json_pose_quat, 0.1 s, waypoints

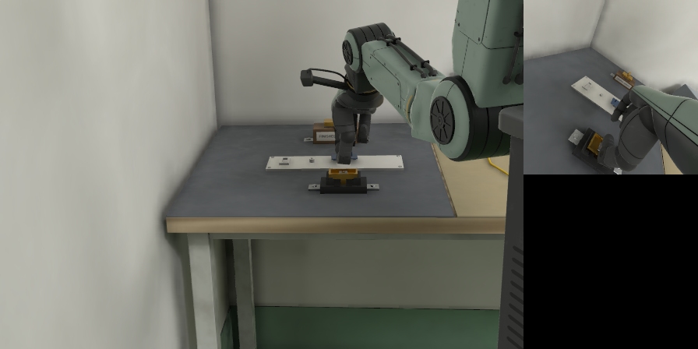R 625 -32 866, 3 9 -100, 93 -36 0, 18, tips 22 30 129, 23 81 131, 8 53 86, -13 49 77. Camera -588 501 1300, 90 -28 -33, -31 -95 -5
{"arm": {"position": [0.625, -0.032, 0.866], "rotation": [0.027, -0.824, -0.564, -0.040], "gripper": 0.018, "thumb": [0.022, 0.030, 0.129], "index": [0.023, 0.081, 0.131], "middle": [0.008, 0.053, 0.086], "ring": [-0.013, 0.049, 0.077]}}

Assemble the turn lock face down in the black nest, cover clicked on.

{"arm": {"position": [0.692, -0.064, 0.864], "rotation": [0.009, -0.827, -0.562, -0.011], "thumb": [0.022, 0.029, 0.129], "index": [0.023, 0.082, 0.131], "middle": [0.008, 0.053, 0.089], "ring": [-0.013, 0.048, 0.079]}}
